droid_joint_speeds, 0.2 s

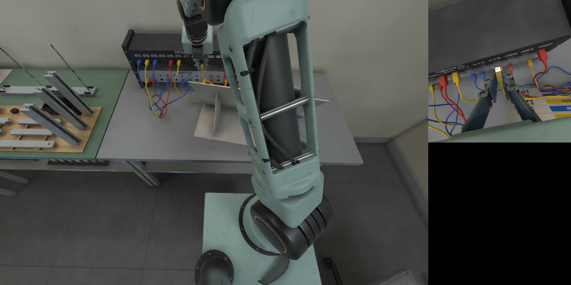R joints -39 30 -21 96 1 33 22, 610 203 936, 41 0 -91, 0 -100 1, 13. Torso joints 288. Base. Camera -14 137 1406, 49 1 -87, 3 -100 0

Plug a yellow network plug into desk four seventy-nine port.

[-0.06, 0.04, -0.07, -0.05, -0.05, -0.02, 0.09, 1.00, 0.000, 0.000, 0.000, 0.00]
